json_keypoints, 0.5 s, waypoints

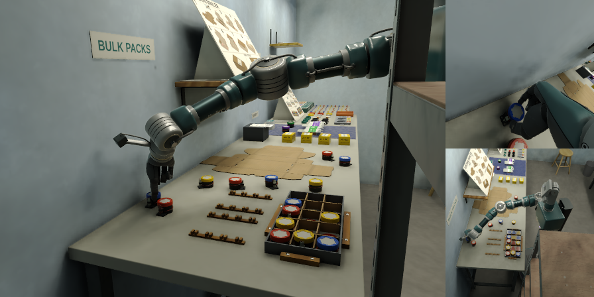R 725 -108 35, 10 2 -100, 35 -94 2, 24, tips 15 20 124, 15 73 126, 7 43 74, -10 40 66, -21 39 59. Base. Camera 427 739 367, 11 -97 -23, -99 -11 -3
{"arm": {"points": [713.5, -110.4, 154.2, 717.2, -87.9, 34.3, 732.6, -128.9, 35.1], "thumb": [14.9, 19.5, 124.1], "index": [14.6, 73.2, 125.6], "middle": [6.6, 43.4, 74.2], "ring": [-9.9, 40.3, 66.2], "little": [-21.1, 39.5, 59.4]}, "base": [0.0, 0.0, 0.000]}

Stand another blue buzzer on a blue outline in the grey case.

{"arm": {"points": [713.5, -110.5, 154.4, 720.2, -95.9, 34.7, 729.7, -121.3, 35.2], "thumb": [16.2, 34.2, 121.2], "index": [16.8, 58.6, 122.2], "middle": [6.6, 43.5, 70.2], "ring": [-9.9, 40.4, 62.5], "little": [-21.1, 39.5, 56.4]}, "base": [0.1, 0.0, 0.000]}
